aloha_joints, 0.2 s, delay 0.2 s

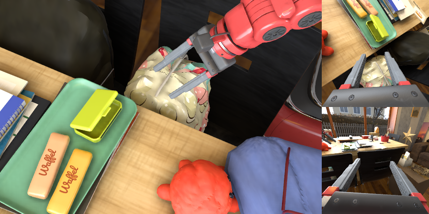R joints 19 6 -10 19 63 -27 101, 645 60 180, 44 89 -11, 89 -45 -6, 80. L joints 39 8 25 21 -120 25 21, 481 638 120, 58 29 -76, 76 -51 39, 50. Torso joints 712. Camera 335 1085 792, 17 -49 -86, -92 -38 3
[0.689, 0.148, 0.437, 0.375, -2.099, 0.430, 0.366, 0.63, 0.336, 0.106, -0.179, 0.340, 1.095, -0.464, 1.767, 1.00, 0.712]

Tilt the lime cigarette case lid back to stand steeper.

[0.678, 0.162, 0.362, 0.333, -2.166, 0.367, 0.553, 0.63, 0.337, 0.107, -0.179, 0.339, 1.096, -0.463, 1.764, 1.00, 0.713]
